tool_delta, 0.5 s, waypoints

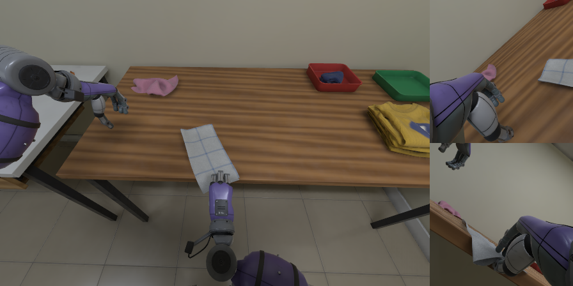R 6 506 238, 2 62 79, 1 -79 62, 14, tips 16 32 124, 21 61 126, 4 61 125, -13 59 122. L -294 343 371, -1 100 0, -25 0 -97, 50, tips 15 -15 124, 21 -79 125, 4 -79 126, -13 -79 122. Base. Head 0 52. Camera 507, 0 78 62, 100 0 0

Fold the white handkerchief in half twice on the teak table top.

R500503500500500500486t499509500i500488499m500491500r501489499 L500500500500500500501t500500500i500500500m500500500r500499500 E500500
